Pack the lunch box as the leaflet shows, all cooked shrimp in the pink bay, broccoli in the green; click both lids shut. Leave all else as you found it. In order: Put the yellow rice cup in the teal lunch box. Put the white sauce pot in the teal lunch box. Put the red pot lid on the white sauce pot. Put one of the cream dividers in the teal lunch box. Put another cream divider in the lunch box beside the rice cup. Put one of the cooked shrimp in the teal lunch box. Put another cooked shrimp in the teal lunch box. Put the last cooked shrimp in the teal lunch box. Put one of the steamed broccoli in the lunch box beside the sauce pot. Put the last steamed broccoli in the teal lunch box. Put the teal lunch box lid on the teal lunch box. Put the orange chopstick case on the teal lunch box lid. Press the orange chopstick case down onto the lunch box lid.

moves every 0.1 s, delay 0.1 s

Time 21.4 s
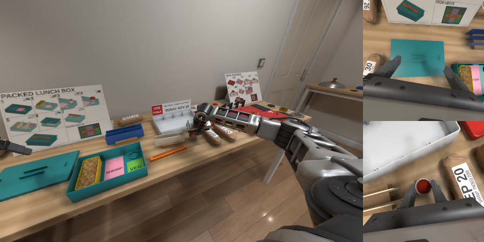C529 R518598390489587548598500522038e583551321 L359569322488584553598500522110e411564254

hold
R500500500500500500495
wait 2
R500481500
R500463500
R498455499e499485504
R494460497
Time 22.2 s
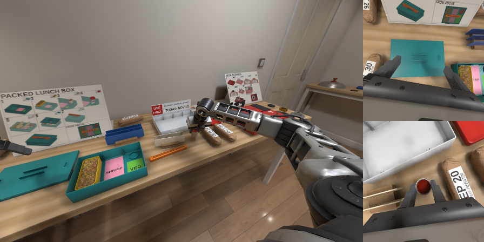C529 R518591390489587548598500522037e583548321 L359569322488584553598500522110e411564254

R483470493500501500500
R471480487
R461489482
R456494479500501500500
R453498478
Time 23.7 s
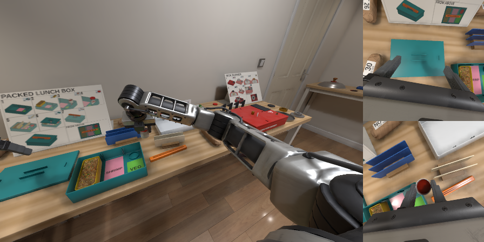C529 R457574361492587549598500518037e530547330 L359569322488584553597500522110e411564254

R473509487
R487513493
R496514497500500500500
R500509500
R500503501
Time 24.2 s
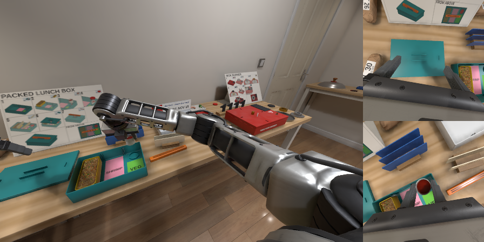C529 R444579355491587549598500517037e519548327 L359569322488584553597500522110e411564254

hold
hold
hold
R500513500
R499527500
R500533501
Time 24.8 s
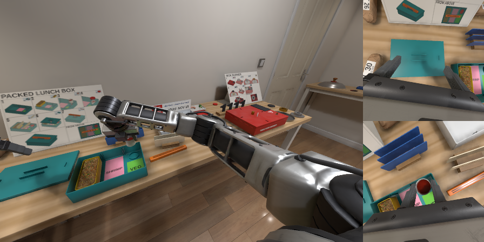C529 R444581355491587549598500518037e519549327 L359569322488584553598500522110e411564254

R500529500
R500523500
R500515500
R500511500
R500509500
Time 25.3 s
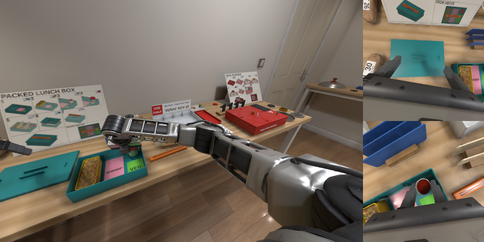C529 R444595355491587549598500517037e520556325 L359569322488584553598500522110e411564254

R500506500
R500503500
hold
hold
R500500500500500500510
R500500500500500500506
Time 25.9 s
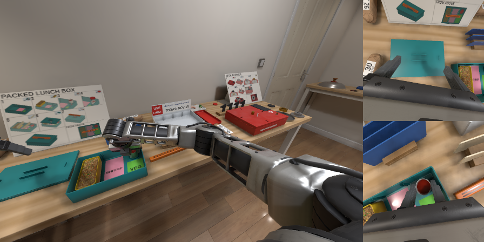C529 R444598355491587549598500517037e521557325 L359569322488584553598500522110e411564254

hold
hold
R500491500 L493497493500497500500
R500475500 L479491480499490500500
R502463501 L468486469499484500500
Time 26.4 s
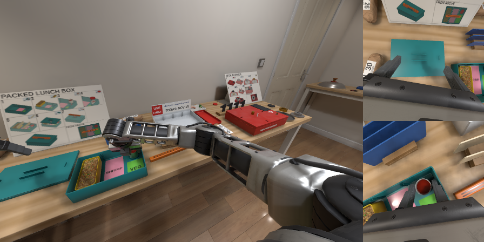C529 R444596355491587549598500517043e520556325 L358569321487584553597500524110e411564254

R505460502501499500500 L465484466499482499500
R511462505502496500500 L466485466499482499500
R519464510503492501500 L467485466499483499500
R522469511503492501500 L467485466499483500500
R518477509503493500500 L466485466499482500500e491484499
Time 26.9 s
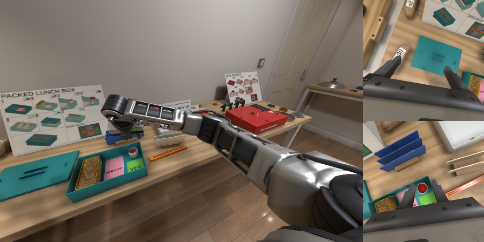C529 R449577358488585551597500523043e526548329 L340561304473585545585499552110e404559250

R510486505502495500500 L466485466499482500500e496479506
R504494502 L467485467499483499500e497475506
L467485466499483499500e495472504
R500500500 L466485465499483500500e491472499
L471487470499484500500e488479492
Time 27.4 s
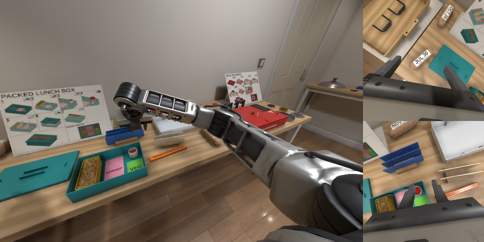C529 R454569360483584552595500531043e532545331 L322553285462586534564499577110e400548251

L478490477499487500500
L486494485499492500500
L494497494
hold
L500500500
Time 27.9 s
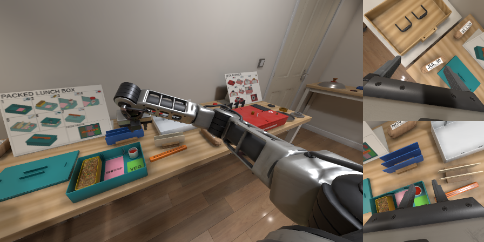C529 R454570360483584552595500530043e532545331 L312549275456587524548500587110e395540247

hold
B500500498
B500500494
B500500487
B500500480
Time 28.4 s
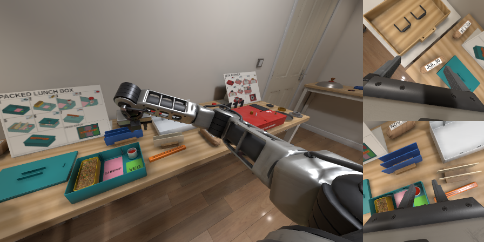C529 R454570360483584552595500530043e532545331 L312549275456587525549500587110e395540247

L501500502 B500500472
R501500501 B500500465
B500500459
B500500453
B500500447
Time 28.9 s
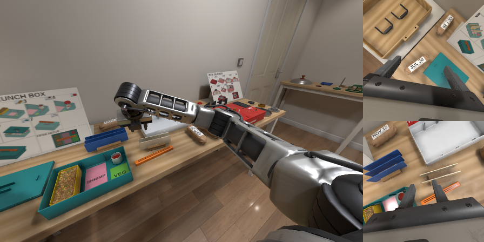C529 R454570360483584552595500530043e530545332 L312549275456587524549500587110e394540245

R501500500 L500500501 B500500441
R501500500500501500500 B500500437
B500500432
B500500428
L501500501 B500500424
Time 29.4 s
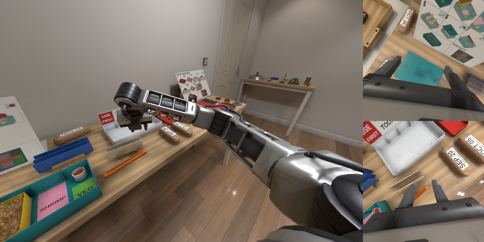C529 R455570360484584552596500530043e529545332 L312549275456587524549500587110e394540244

R501500500 B500500421
B500500418
B500500416
B500500415
B500500415
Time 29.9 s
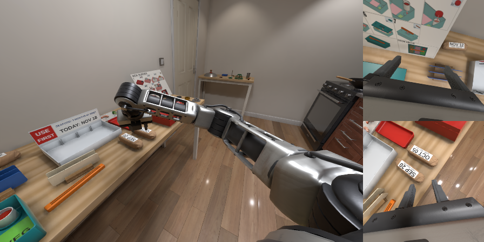C529 R455570360484584552596500530043e529545332 L312549276456587524549500587110e394540244

B500500415
B500500415
L500499500 B500500415
B500500417
B500500420
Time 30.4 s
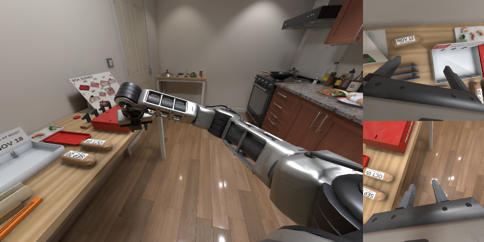C529 R455570360484584552596500530043e529545332 L312549276456587524549500587110e394540244

B500500423
B500500426
B500500430
B500500434
L500500499 B500500439
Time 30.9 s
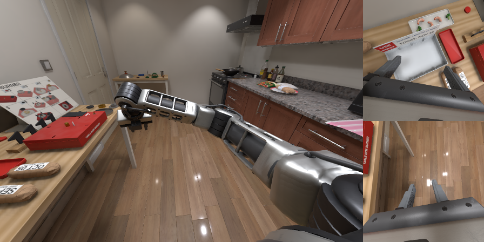C529 R455570360484584552596500530043e530545332 L312548276456587524549500587110e394540245

R499500500 B500500445
L499500499 B500500451
B500500457
B500500463
L500500499 B500500469
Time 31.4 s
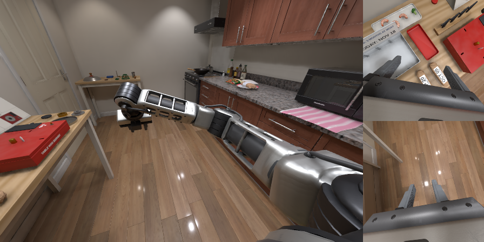C529 R454570360484584552596500530043e531545331 L312548275456587524549500587110e394540246

B500500476
R499500500 B500500483
R498500499 L499500498 B500500490
R499500499500499500500 B501500497
L500500499 B506500502
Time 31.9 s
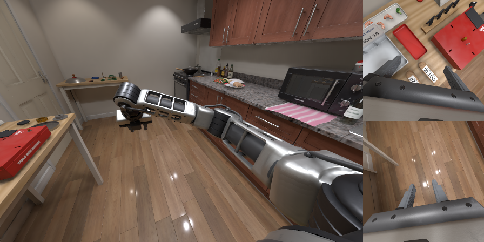C529 R454570360484584552595500530043e532545331 L312548275456587524549500587110e395540247

R500500500 B513500506
B522500508
B530500511
L499501501 B538501513
B544501516
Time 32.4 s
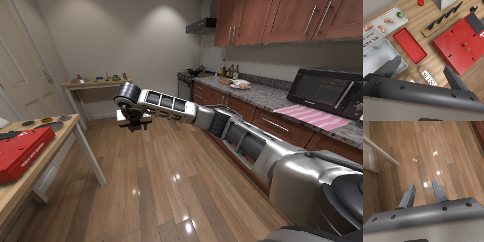C529 R454570360483584552595500530043e534545329 L312548275456587525549500587110e396540246

B550501518
B556501520
L500500500 B561501522
L499501500 B565501524
R499500500 B568501525
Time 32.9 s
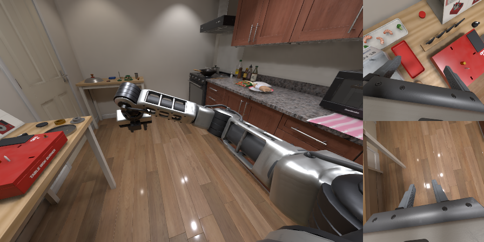C529 R454570360483584552595500530043e535545328 L312548275456587525549500587110e397540245

R499500500 B570502525
B572502526
B573502526
B572502526
B570502526
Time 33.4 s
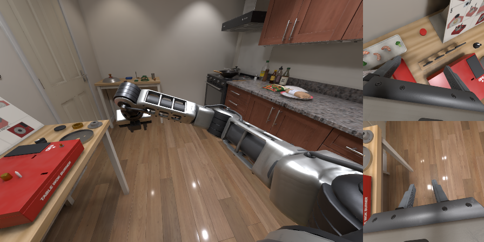C529 R454570360483584552595500530043e535545327 L312549275456587525549500587110e397540245

B568501525
B565501524
B561501522
B556501521
B551501519
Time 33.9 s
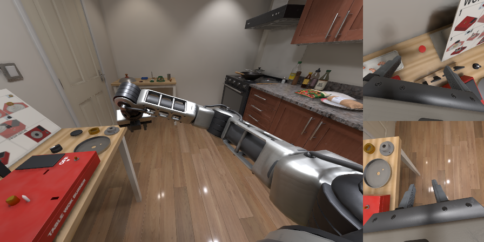C529 R454570360483584552595500530043e534545328 L312549275456587524549500587110e397540245

R501500500 L501499500 B545501516
B538501513
B530500511
B523500509
B515500506
